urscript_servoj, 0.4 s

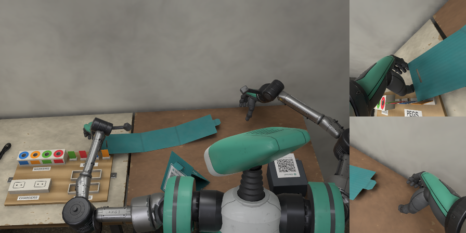R joints 109 28 -81 82 -105 61 -132, 676 -2 68, -8 27 -96, 97 23 -1, 70, tips 15 4 124, 21 90 126, 4 90 125, -12 90 122, -28 91 108. L joints -24 77 53 105 53 -72 24, 502 588 35, -6 26 -96, -93 -37 -5, 46, tips 15 -16 124, 21 -77 125, 4 -78 125, -12 -78 122, -28 -81 109. Torso joints 105. Base. Camera -584 77 1247, 71 12 -69, 11 -99 -7
servoj([1.8976, 0.4972, -1.4176, 1.4234, -1.8333, 1.0710, -2.3026]) # right
rq_move(68) # right
set_thumb([0.015, 0.004, 0.124]) # right
set_index([0.021, 0.090, 0.126]) # right
set_middle([0.004, 0.090, 0.125]) # right
set_ring([-0.012, 0.090, 0.122]) # right
set_little([-0.028, 0.091, 0.108]) # right
servoj([-0.4169, 1.3490, 0.9297, 1.8395, 0.9317, -1.2547, 0.4152]) # left
rq_move(132) # left
set_thumb([0.015, -0.016, 0.124]) # left
set_index([0.021, -0.077, 0.125]) # left
set_middle([0.004, -0.078, 0.125]) # left
set_ring([-0.012, -0.078, 0.122]) # left
set_little([-0.028, -0.081, 0.109]) # left
set_torso([0.105])
set_base([0.000, 0.000, 0.0000])

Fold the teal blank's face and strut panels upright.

servoj([1.8971, 0.4973, -1.4176, 1.4227, -1.8327, 1.0706, -2.3034]) # right
rq_move(67) # right
set_middle([0.004, 0.091, 0.125]) # right
set_ring([-0.012, 0.091, 0.122]) # right
set_little([-0.028, 0.091, 0.109]) # right
servoj([-0.4137, 1.4283, 0.8774, 1.9086, 0.9137, -1.2896, 0.5593]) # left
rq_move(131) # left
set_middle([0.004, -0.078, 0.126]) # left
set_little([-0.027, -0.080, 0.109]) # left
set_base([0.000, 0.000, 0.0002])
